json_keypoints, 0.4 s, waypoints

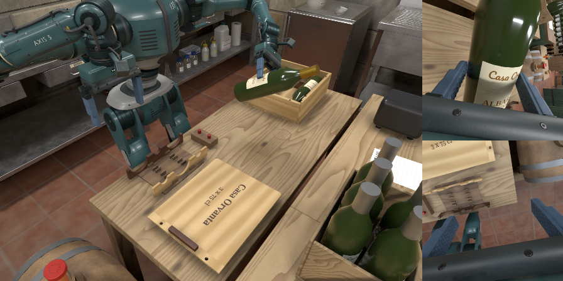R 361 -357 1168, 1 0 -100, 0 -100 0, 110. L 456 171 1063, 45 -71 -54, -30 -69 66, 74. Base. Camera 887 -653 1537, -49 60 -63, 77 64 0
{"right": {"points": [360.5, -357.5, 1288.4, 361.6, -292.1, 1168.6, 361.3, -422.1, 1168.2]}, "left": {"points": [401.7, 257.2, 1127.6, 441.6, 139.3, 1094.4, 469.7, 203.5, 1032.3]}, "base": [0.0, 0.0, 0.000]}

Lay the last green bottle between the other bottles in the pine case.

{"right": {"points": [359.5, -357.6, 1288.6, 360.8, -292.2, 1168.9, 360.5, -422.2, 1168.4]}, "left": {"points": [394.4, 320.3, 1148.1, 445.4, 218.3, 1091.9, 434.4, 278.6, 1034.9]}, "base": [-0.1, 0.0, 0.000]}
